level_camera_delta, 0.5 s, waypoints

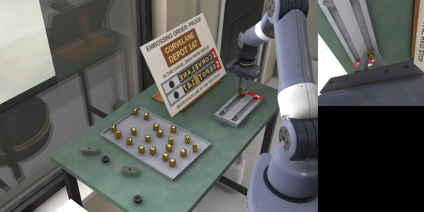R 330 819 1209, 0 100 0, -78 0 62, 19. Base. Camera 874, -1 60 80, 100 2 0

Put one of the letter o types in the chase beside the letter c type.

R501512501500500500495 B500500500
